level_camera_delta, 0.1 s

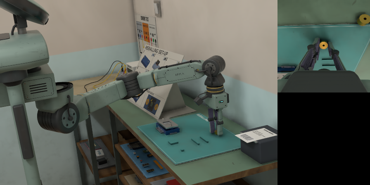R 236 610 1526, 0 100 0, 29 0 -96, 24. Camera 638, -3 27 96, 99 11 0

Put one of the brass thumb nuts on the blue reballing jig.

R500497500500500500497
